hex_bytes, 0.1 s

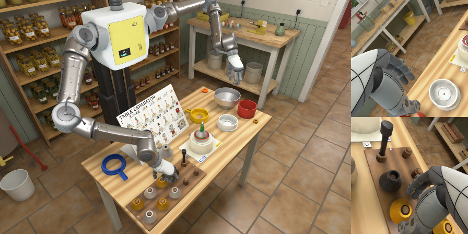R -71 920 676, -24 97 10, 97 25 -5, 57, tips 13 14 134, 26 87 135, 7 88 135, -11 44 71. L 334 689 1194, 1 100 0, -37 0 93, 42, tips 14 -21 134, 26 -80 135, 7 -80 135, -11 -44 71. Base. Camera 971, -1 63 78, 100 1 0

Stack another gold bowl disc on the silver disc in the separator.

7F480883780080080074080080080080080080080080080080080080080080080080080080096A800800800800800800800800800800800800800800800
